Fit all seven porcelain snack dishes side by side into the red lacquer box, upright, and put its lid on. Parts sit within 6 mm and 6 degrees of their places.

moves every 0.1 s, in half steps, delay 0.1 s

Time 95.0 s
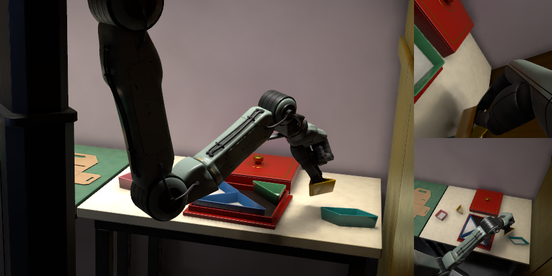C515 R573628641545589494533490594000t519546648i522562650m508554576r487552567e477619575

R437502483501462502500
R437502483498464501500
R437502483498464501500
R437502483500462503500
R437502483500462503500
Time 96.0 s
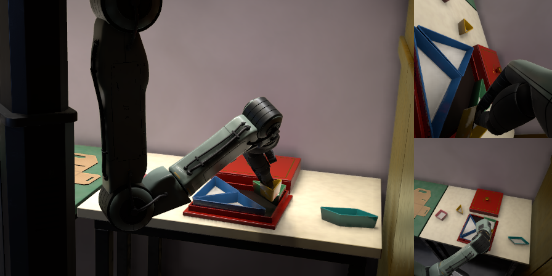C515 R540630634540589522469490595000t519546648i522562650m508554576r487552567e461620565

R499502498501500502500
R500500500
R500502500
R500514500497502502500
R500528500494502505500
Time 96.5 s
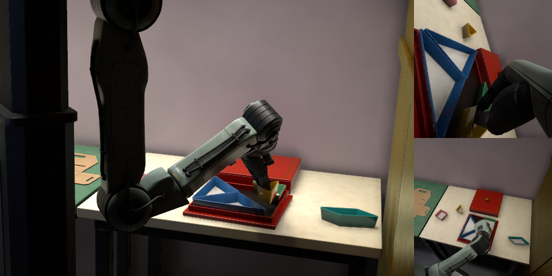C515 R539631634539589524467490594000t519546648i522562650m508554576r487552567e461620565

R500534500495502504500
R500532500
R499526498
R502520499
R503514500
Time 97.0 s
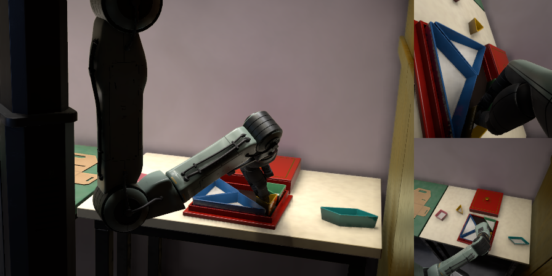C515 R539639634537591520468492594000t519546648i522562650m508554576r487552567e459620564

R500510500t502512496i502490496
hold
hold
hold
Rt502509497i501491497
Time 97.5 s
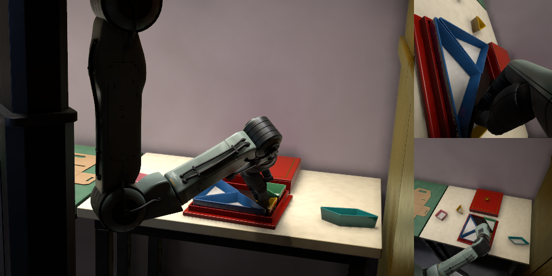C515 R539642634537591520468492594000t520546648i523563650m508554576r487552567e458620564

Rt501504499i501496499
Rt500499500i500501500
hold
Rt500499500
Rt500499500i500501500
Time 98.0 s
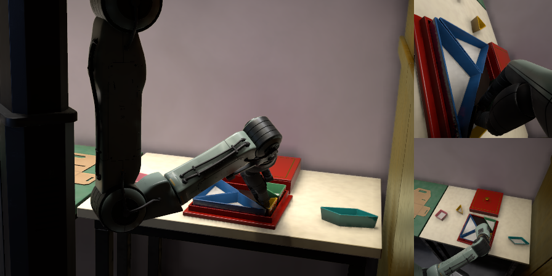C515 R539642634537591520468492594000t519545648i523565651m508554576r487552567e458620564

Rt500498500i500502500
Rt500493500i499508499m500499503r500499502
Ri498508499m500498508r500497507
Rm500499505r500497509
Rt500499500m500499508r500497508
R500492500t500501500i500501501m500500506r500499506
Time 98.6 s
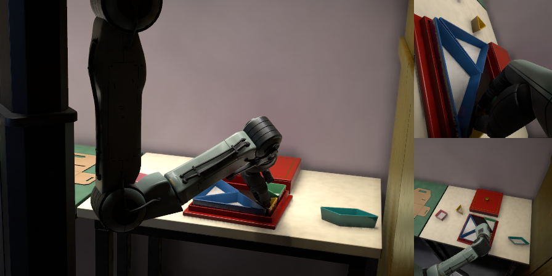C515 R539642634537591520468492594006t519538648i521572649m508553582r487549573e458620564

R500480500m500500506
R500470500
R498464501m499500502r500500501
R485464509500498500500
R465470520499494498500
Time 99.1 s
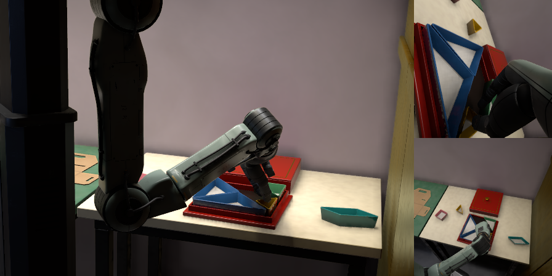C515 R539635634537590520468492594005t519539648i521573650m508553589r487548579e460620565

R439480532499488496500
R419488542501486494500
R410494547501484494500
R410500547501482494500
R410502547504482495500
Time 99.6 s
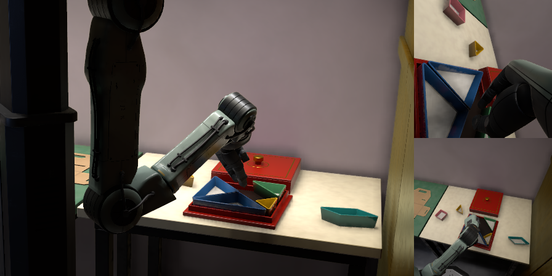C515 R522630643539589524458494591005t519539648i521573650m507552590r487548579e455620561

R410500547504484495500
R410500547504484495500
R412502546505482496500
R412502546505482496500
R411502549504482495500
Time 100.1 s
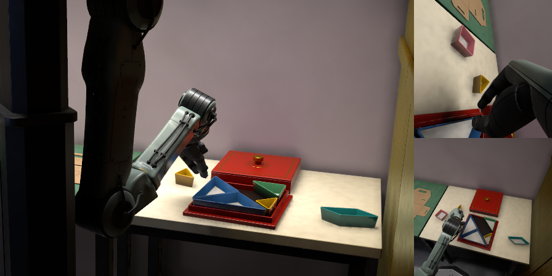C515 R496630657540586531444496583005t519539648i521573650m507552590r487548579e452619553

R411502549506482495500
R408500548506482495500
R408500548506482495500
R410502550508480497500
R411506549506480498500
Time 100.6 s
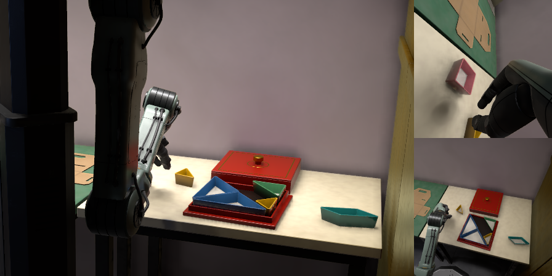C515 R471630670539582541431497573005t519539648i521573650m507552590r487548579e458620552

R411510549506482498500
R423522542506484498500
R443536531506488498500
R468530517504492499500
hold
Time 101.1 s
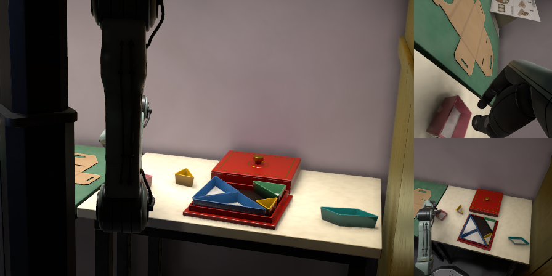C515 R449635682536579551421496561005t519539648i521573650m507552590r487548579e461620558

hold
hold
R500520500i500498500
R500538500t500503500i500495500
R500538500t500504500i500494500
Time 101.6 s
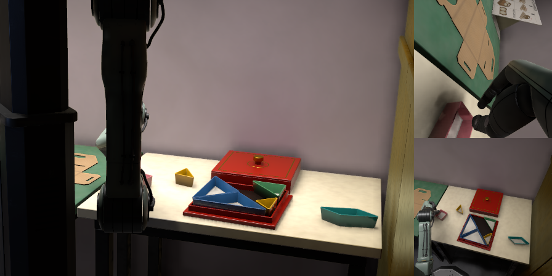C515 R448638683534578552420496560005t519539648i521573651m507552590r487548579e461620558

R500526500t500504500i500494500
R500514500t500504500i501493500
Rt500504500
Rt500504500i501496499
Rt501500500
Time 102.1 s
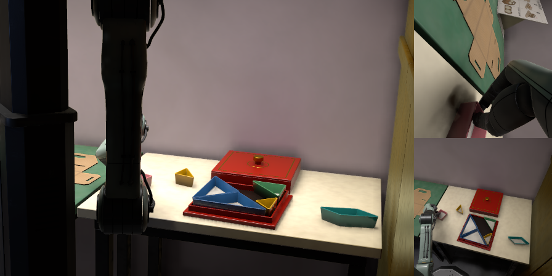C515 R448644683534578552420495560000t519544649i522564651m507552590r487548579e461620556

Rt501504499i501493498m500500499r500500499
Rt501509497i502488496m501500496r500500497
Rt501513496i502485495r500500496
Ri502487495m500500496
Rt501514495i502487495m500500496r500500496
